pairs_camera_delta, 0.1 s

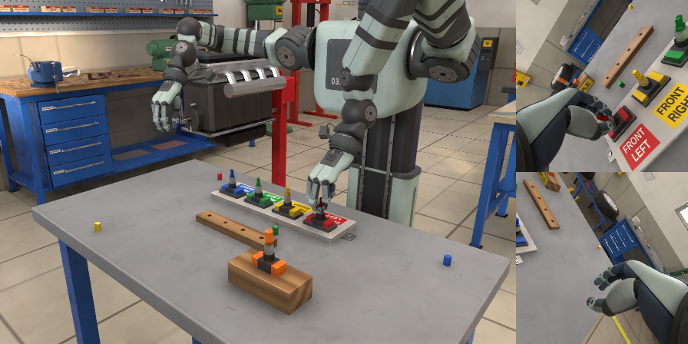R -229 -118 1095, 1 94 34, -46 30 -84, 22, tips 12 22 104, 20 56 105, 5 57 105, -8 34 55. L 128 69 853, 1 94 35, 71 -25 66, 8, tips 14 -29 104, 20 -49 105, 5 -50 104, -8 -34 53. Base. Camera 411, 0 -94 -34

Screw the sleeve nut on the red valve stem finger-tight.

R: position x=+0 y=+0 z=+0 thumb thumb_x=+0 thumb_y=-1 thumb_z=+0 index index_x=+0 index_y=+0 index_z=+0 middle middle_x=+0 middle_y=+0 middle_z=+0 ring ring_x=+0 ring_y=+0 ring_z=+0 | L: position x=+1 y=+0 z=-1 rotation rx=+0.1 ry=+16.3 rz=+6.3 grip=-8 thumb thumb_x=+0 thumb_y=-7 thumb_z=-2 index index_x=-1 index_y=+4 index_z=-1 middle middle_x=+0 middle_y=+3 middle_z=+0 ring ring_x=+0 ring_y=+0 ring_z=-2 | base forward=+0 left=+0 turn_left=+0.0
